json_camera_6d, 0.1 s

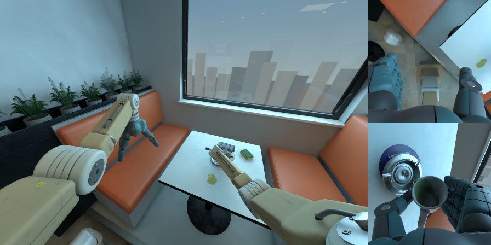R 327 252 965, 49 26 83, 31 -94 11, 71, tips 0 -50 180, 43 46 184, 14 46 184, -14 46 184, -43 46 184. L -247 138 675, 0 87 49, 93 -18 33, 156, tips 0 97 180, 43 -93 183, 14 -93 183, -14 -93 183, -43 -93 183. Camera 1612, 0 -87 -49
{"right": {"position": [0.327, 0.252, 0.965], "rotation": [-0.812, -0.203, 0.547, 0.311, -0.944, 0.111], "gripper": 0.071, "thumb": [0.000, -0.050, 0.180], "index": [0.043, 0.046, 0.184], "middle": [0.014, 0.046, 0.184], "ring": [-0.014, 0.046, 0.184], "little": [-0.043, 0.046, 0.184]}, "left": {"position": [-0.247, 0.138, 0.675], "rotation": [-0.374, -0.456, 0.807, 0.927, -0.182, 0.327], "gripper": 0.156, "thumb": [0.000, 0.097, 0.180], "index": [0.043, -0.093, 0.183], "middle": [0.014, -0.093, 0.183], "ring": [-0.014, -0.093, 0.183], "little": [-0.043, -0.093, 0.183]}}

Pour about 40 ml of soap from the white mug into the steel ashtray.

{"right": {"position": [0.325, 0.251, 0.965], "rotation": [-0.807, -0.172, 0.565, 0.278, -0.955, 0.107], "gripper": 0.056, "thumb": [0.000, -0.028, 0.176], "index": [0.043, 0.037, 0.182], "middle": [0.014, 0.036, 0.182], "ring": [-0.014, 0.036, 0.182], "little": [-0.043, 0.037, 0.182]}, "left": {"position": [-0.247, 0.138, 0.675], "rotation": [-0.374, -0.456, 0.808, 0.928, -0.182, 0.326], "gripper": 0.156, "thumb": [0.000, 0.097, 0.180], "index": [0.043, -0.093, 0.183], "middle": [0.014, -0.093, 0.183], "ring": [-0.014, -0.093, 0.183], "little": [-0.043, -0.093, 0.183]}}
